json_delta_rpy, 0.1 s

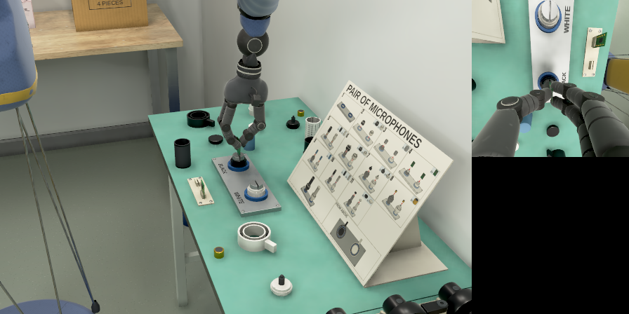R 641 -173 893, -12 3 -99, -98 15 12, 0, tips 0 -8 176, 15 10 178, -15 11 178. Base. Camera 137 -1417 1576, 32 82 -48, 93 -37 0

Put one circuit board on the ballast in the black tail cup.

{"arm": {"position": {"x": 0.7, "y": 0.0, "z": -1.9}}}
